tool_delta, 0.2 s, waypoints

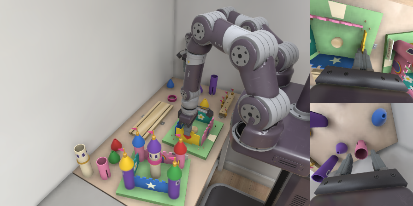R 200 665 1246, -1 100 1, -66 -1 76, 55. L 127 701 721, 0 100 -1, -52 -1 -86, 3. Base. Camera 784, -2 59 81, 100 3 0

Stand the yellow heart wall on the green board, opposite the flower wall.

R500500500 L500500507500500500497 B500500500
